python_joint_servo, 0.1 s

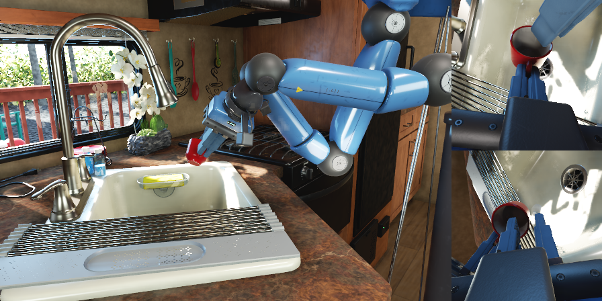R joints 49 12 131 30 -102 45, 462 -485 142, 73 -8 -68, -67 -28 -69, 22. L joints -49 65 35 28 -66 -88, 518 -442 146, 3 -69 -73, -71 49 -50, 5. Torso joints 655. Camera 1082 91 339, -74 -62 -25, -64 77 -2
right.servo_j([0.853, 0.208, 2.288, 0.532, -1.784, 0.785])
right.gripper.move(0.022)
left.servo_j([-0.863, 1.136, 0.609, 0.483, -1.150, -1.535])
left.gripper.move(0.005)
torso.move(0.655)

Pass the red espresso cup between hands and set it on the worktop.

right.servo_j([0.907, 0.227, 2.368, 0.584, -1.885, 0.812])
left.servo_j([-0.863, 1.127, 0.628, 0.482, -1.159, -1.530])
left.gripper.move(0.000)
